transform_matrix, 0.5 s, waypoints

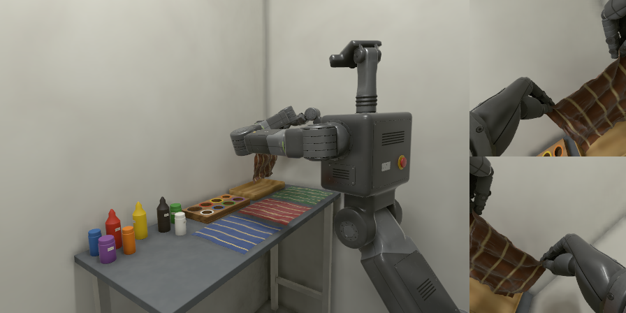R 631 -222 307, 46 20 -87, 79 35 50, 0, tips 15 47 124, 23 53 126, 4 50 127, -12 47 122, -27 49 109. L 578 -36 307, 49 7 -87, -86 -12 -50, 0, tips 12 -46 124, 22 -49 125, 7 -54 129, -12 -46 121, -27 -49 110. Base. Camera -512 913 448, 80 -58 -16, -59 -81 -3
right matrix: -0.403 0.794 0.456 0.631 0.915 0.349 0.202 -0.222 0.001 0.499 -0.867 0.307; gripper: 0.000; thumb: 0.015 0.047 0.124; index: 0.023 0.053 0.126; middle: 0.004 0.050 0.127; ring: -0.012 0.047 0.122; little: -0.027 0.049 0.109
left matrix: 0.141 -0.858 0.494 0.578 -0.990 -0.121 0.072 -0.036 -0.002 -0.499 -0.867 0.307; gripper: 0.000; thumb: 0.012 -0.046 0.124; index: 0.022 -0.049 0.125; middle: 0.007 -0.054 0.129; ring: -0.012 -0.046 0.121; little: -0.027 -0.049 0.110
base: 0.000 0.000 0.000

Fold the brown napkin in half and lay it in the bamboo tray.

right matrix: -0.402 0.795 0.455 0.632 0.916 0.348 0.201 -0.222 0.001 0.497 -0.867 0.307; thumb: 0.020 0.079 0.106; index: 0.018 0.031 0.116; middle: 0.005 0.039 0.120
left matrix: 0.141 -0.858 0.495 0.579 -0.990 -0.121 0.072 -0.036 -0.001 -0.500 -0.866 0.306; thumb: 0.020 -0.081 0.106; index: 0.018 -0.029 0.116; middle: 0.005 -0.037 0.120
